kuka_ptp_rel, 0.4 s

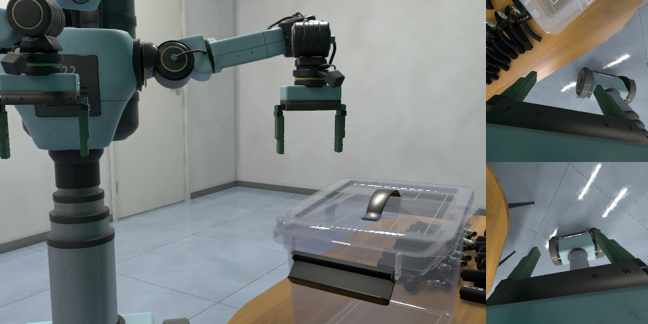R joints 87 11 -77 92 -93 103 -100, 422 8 288, 0 0 -100, 0 -100 0, 110. L joints 14 103 -18 113 101 -82 19, 320 488 268, 0 0 -100, 0 -100 0, 110. Torso joints 141. Camera 1270 169 383, -97 19 -14, 19 98 -1

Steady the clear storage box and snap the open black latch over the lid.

R: PTP_REL {A1 0.01, A2 -0.05, A3 0.00, A4 -0.09, A5 0.00, A6 0.01, A7 -0.03}
L: PTP_REL {A1 5.26, A2 -9.40, A3 2.87, A4 -11.69, A5 -1.36, A6 7.03, A7 -18.50}
L: GRIP(81.1)
